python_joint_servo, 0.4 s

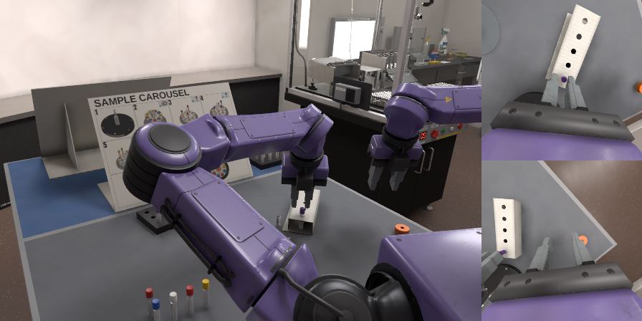R joints 130 25 71 102 77 96 53, 500 -53 122, 33 -7 -94, -18 -98 0, 39. L joints 128 43 65 110 77 83 24, 519 133 80, 32 -9 -94, -26 -97 0, 19. Torso joints 575. Base. Camera -242 398 511, 91 -15 -39, -16 -99 1
right.servo_j([2.275, 0.429, 1.232, 1.777, 1.336, 1.676, 0.927])
right.gripper.move(0.039)
left.servo_j([2.227, 0.758, 1.137, 1.925, 1.352, 1.449, 0.421])
left.gripper.move(0.019)
torso.move(0.575)
base.move(0.000, 0.000, 0.000)

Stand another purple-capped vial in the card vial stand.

left.servo_j([2.329, 0.979, 1.064, 1.905, 1.359, 1.538, 0.130])
